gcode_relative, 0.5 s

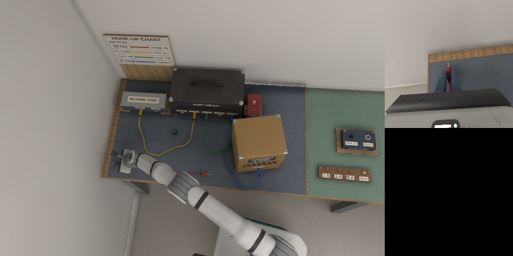R 296 794 40, -9 66 -75, 99 12 -1, 11. Base. Camera 40 177 1609, 31 18 -93, 26 -96 -10

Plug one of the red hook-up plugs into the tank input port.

G91 G1 X79.4 Y-46.6 Z55.9 A0.6 B4.4 C-32.0 S0.0
